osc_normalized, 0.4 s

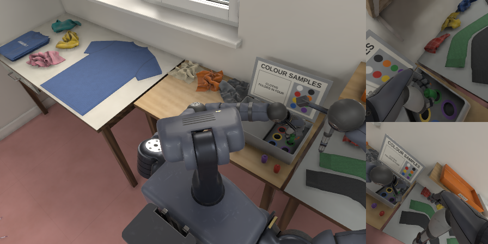R 443 -162 352, 0 0 -100, 100 0 0, 96, tips 15 -12 123, 21 106 124, 4 106 125, -13 107 122, -28 104 102. L 597 -30 90, 0 -1 -100, -91 41 0, 19, tips 15 -29 124, 24 -63 125, 6 -63 125, -10 -43 56, -22 -42 51. Base. Camera -165 -187 1006, 45 49 -75, 64 -76 -11

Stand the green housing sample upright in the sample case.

[0.000, 0.000, 0.000, 0.000, 0.000, 0.000, -1.00, 0.000, 0.000, 0.000, 0.000, 0.000, 0.000, 0.000, 0.000, 0.000, 0.000, 0.000, 0.000, 0.000, 0.000, 0.000, -0.005, 0.000, -0.035, 0.007, -0.001, 0.000, 0.90, 0.000, 0.000, 0.000, 0.000, 0.000, 0.000, 0.000, 0.000, 0.000, 0.000, 0.000, 0.000, 0.000, 0.000, 0.000, 0.000, 0.000, 0.000]
